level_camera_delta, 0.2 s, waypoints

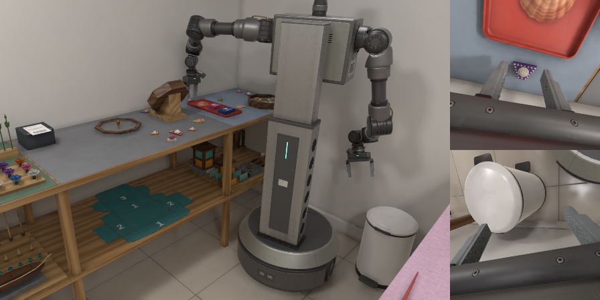R 765 889 1734, 12 90 -41, -76 35 55, 110. L -189 597 2193, 0 100 0, -67 0 -74, 50. Base. Camera 1423, 1 40 92, 100 -3 0

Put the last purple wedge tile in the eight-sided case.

R500500500 L499504501500500500500 B500500500
